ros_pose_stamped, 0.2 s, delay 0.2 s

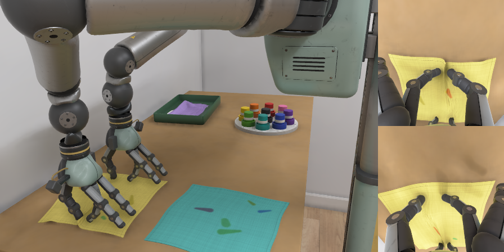R 500 140 18, 0 0 -100, -99 -12 0, 34, tips 0 -43 145, 23 102 129, 0 9 146, -23 102 129. L 471 332 18, -2 0 -100, 99 11 -2, 11, tips 0 22 144, 23 -103 129, 0 -7 146, -23 -103 129. Base. Camera -31 807 443, 42 -85 -33, -90 -44 -4
right_pose: {position: {x: 0.4995, y: 0.1398, z: 0.0179}, orientation: {x: 0.747, y: -0.665, z: 0.000, w: 0.001}}
right_gripper: {position: 0.0338}
right_thumb: {thumb_x: 0.0000, thumb_y: -0.0427, thumb_z: 0.1454}
right_index: {index_x: 0.0230, index_y: 0.1024, index_z: 0.1291}
right_middle: {middle_x: 0.0000, middle_y: 0.0088, middle_z: 0.1463}
right_ring: {ring_x: -0.0230, ring_y: 0.1025, ring_z: 0.1292}
left_pose: {position: {x: 0.4711, y: 0.3316, z: 0.0176}, orientation: {x: -0.668, y: -0.744, z: 0.006, w: 0.007}}
left_gripper: {position: 0.0112}
left_thumb: {thumb_x: 0.0000, thumb_y: 0.0215, thumb_z: 0.1442}
left_index: {index_x: 0.0230, index_y: -0.1028, index_z: 0.1289}
left_middle: {middle_x: 0.0000, middle_y: -0.0074, middle_z: 0.1460}
left_ring: {ring_x: -0.0230, ring_y: -0.1032, ring_z: 0.1286}
base: {forward: 0.0000, left: 0.0000, turn_left: 0.000}

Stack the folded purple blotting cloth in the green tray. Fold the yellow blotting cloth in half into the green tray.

right_pose: {position: {x: 0.4982, y: 0.1397, z: 0.0135}, orientation: {x: 0.748, y: -0.664, z: -0.004, w: 0.006}}
right_gripper: {position: 0.0081}
right_thumb: {thumb_x: 0.0000, thumb_y: -0.0231, thumb_z: 0.1450}
right_index: {index_x: 0.0230, index_y: 0.1030, index_z: 0.1284}
right_middle: {middle_x: 0.0000, middle_y: 0.0079, middle_z: 0.1463}
right_ring: {ring_x: -0.0230, ring_y: 0.1025, ring_z: 0.1291}
left_pose: {position: {x: 0.4724, y: 0.3324, z: 0.0143}, orientation: {x: -0.668, y: -0.744, z: 0.006, w: 0.008}}
left_gripper: {position: 0.0225}
left_thumb: {thumb_x: 0.0000, thumb_y: 0.0309, thumb_z: 0.1475}
left_index: {index_x: 0.0230, index_y: -0.1033, index_z: 0.1284}
left_middle: {middle_x: 0.0000, middle_y: -0.0080, middle_z: 0.1461}
left_ring: {ring_x: -0.0230, ring_y: -0.1030, ring_z: 0.1289}
